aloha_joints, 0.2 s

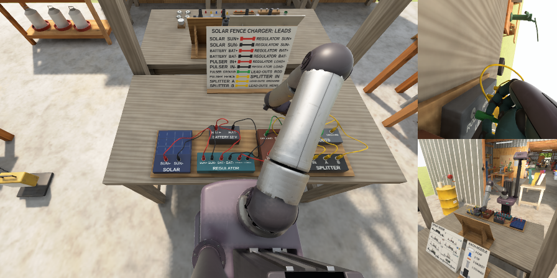R joints 23 60 9 93 99 -69 -96, 436 -302 920, -68 -40 -61, 52 -85 -2, 1, tips 16 35 107, 19 57 107, 6 45 62, -10 43 56, -22 42 50. Torso joints 775. Base. Head 0 62. Camera 7 152 1642, 47 0 -88, 0 -100 0
[0.397, 1.040, 0.161, 1.618, 1.721, -1.210, -1.680, 0.01, 0.016, 0.035, 0.107, 0.019, 0.057, 0.107, 0.006, 0.045, 0.062, -0.010, 0.043, 0.056, -0.022, 0.042, 0.050, 0.775, 0.000, 0.000, 0.000, -0.001, 1.081]

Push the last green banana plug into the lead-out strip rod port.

[0.396, 1.050, 0.161, 1.622, 1.718, -1.201, -1.670, 0.00, 0.021, 0.057, 0.093, 0.025, 0.035, 0.088, 0.006, 0.045, 0.062, -0.010, 0.043, 0.056, -0.022, 0.042, 0.050, 0.775, 0.000, 0.000, 0.000, -0.001, 1.081]
